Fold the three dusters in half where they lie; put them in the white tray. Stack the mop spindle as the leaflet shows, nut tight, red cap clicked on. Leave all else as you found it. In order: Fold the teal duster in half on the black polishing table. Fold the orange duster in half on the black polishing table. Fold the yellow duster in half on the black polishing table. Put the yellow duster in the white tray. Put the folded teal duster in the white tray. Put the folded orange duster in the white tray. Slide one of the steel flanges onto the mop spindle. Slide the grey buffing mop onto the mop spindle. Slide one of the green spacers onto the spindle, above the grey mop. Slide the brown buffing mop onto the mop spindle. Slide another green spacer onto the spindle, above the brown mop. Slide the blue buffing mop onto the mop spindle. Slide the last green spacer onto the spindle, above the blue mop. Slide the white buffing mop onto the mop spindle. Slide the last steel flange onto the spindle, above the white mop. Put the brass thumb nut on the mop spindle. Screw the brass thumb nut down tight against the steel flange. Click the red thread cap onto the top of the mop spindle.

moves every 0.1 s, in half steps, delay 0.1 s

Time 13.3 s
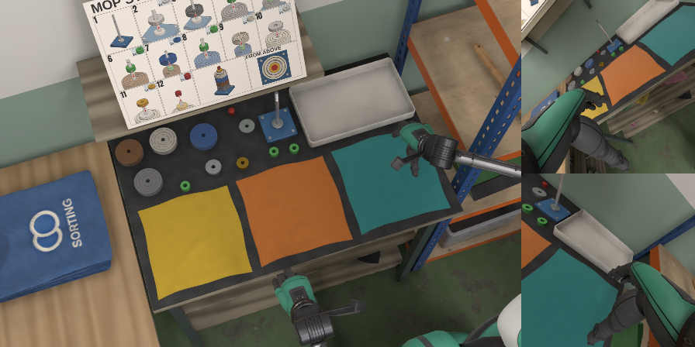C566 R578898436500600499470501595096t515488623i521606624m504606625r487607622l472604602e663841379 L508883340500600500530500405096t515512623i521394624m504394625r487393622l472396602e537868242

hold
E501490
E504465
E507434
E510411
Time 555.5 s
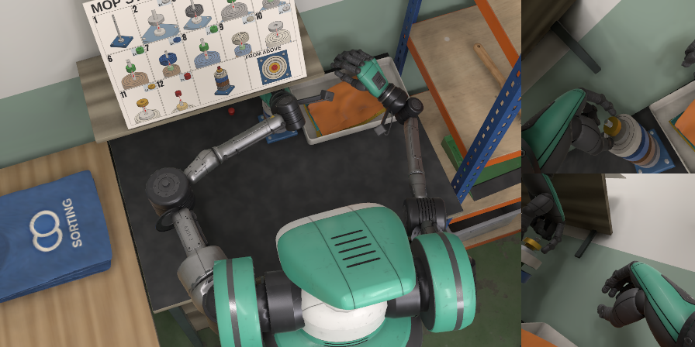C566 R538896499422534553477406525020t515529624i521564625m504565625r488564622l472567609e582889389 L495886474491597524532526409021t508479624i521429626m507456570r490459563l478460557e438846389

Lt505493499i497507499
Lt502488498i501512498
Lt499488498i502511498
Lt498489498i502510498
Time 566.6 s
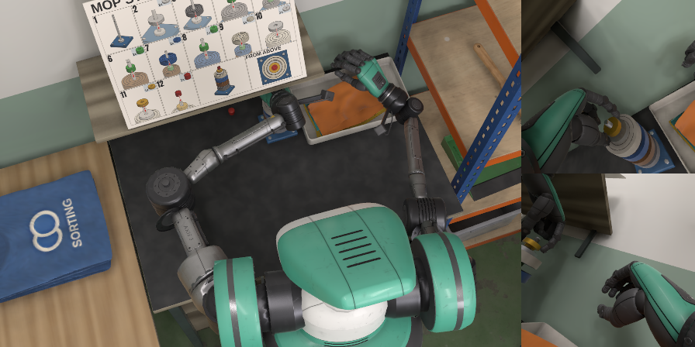C566 R538896499422534553476406525020t515529624i521564625m504565625r488564622l472567609e582889389 L495886474491597524533526409011t495472624i534437626m506456574r490459565l479460559e438846389

Lt512509500i488492499
Lt517509500i484492500
Lt514505499i487497500
Lt508497499i493503499
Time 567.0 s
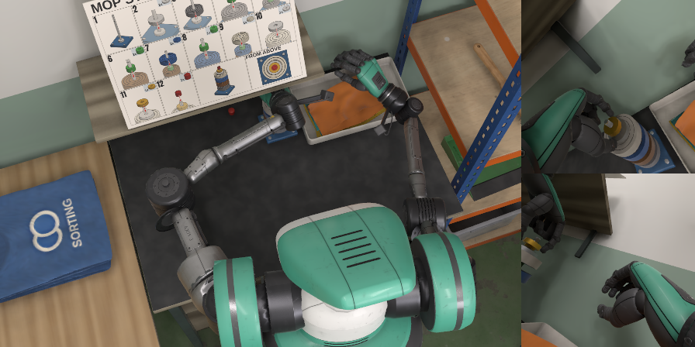C566 R538896499422534553477406525020t515529624i521564625m504565625r488564622l472567609e582889389 L495886474491597524532526409024t512481625i518428626m506456574r490459565l479460559e438846389

Lt503490499i498510499
Lt502487498i501513498
Lt499490498
Lt497490498i502510497
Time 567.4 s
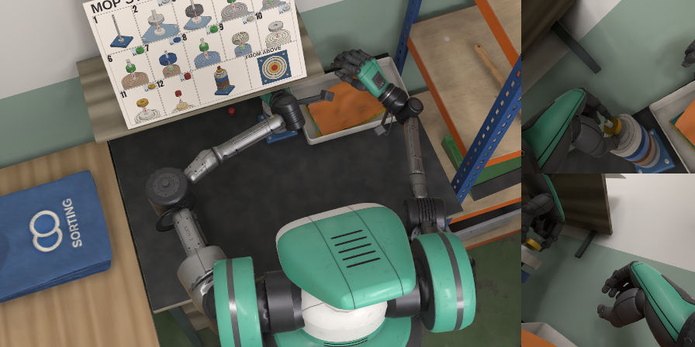C566 R538896499422534553477406525020t515529624i521564625m504565625r488564622l472567609e582889389 L495886474491597524532526409017t514477624i515434626m506456574r490459565l479460559e438846389

Lt496490498i504510497
Lt495489498i505511497
Lt495488499i506511498
Lt495487499i505512498
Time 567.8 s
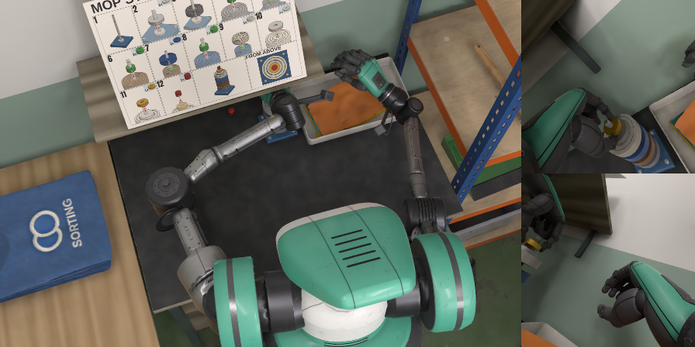C566 R538896499422534553477406525020t515529624i521564625m504565625r488564622l472567609e582889389 L495886474491597524533526409015t508475624i522435626m506456574r490459565l479460559e438846389

Lt496486499i504513497
Lt498486499i502513497
Lt500487499i500512497
Lt495499500i503501500
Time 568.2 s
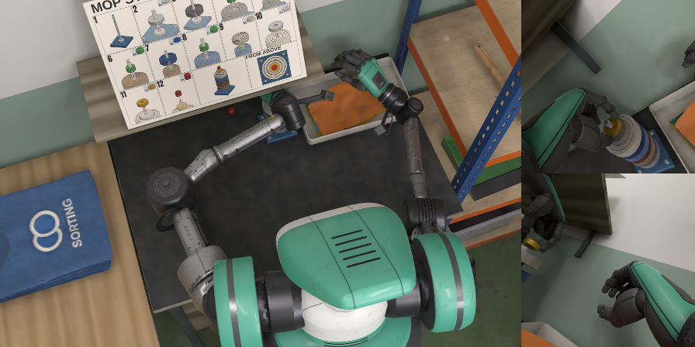C566 R538896499422534553477406525020t515529624i521564625m504565625r488564622l472567609e582889389 L495886474491597524533526409006t500470625i531440625m506456574r490459565l479460559e438846389

Lt494502500i503498501
Lt495504499i503497500
Lt501506500i499494500
Lt510509500i492492500
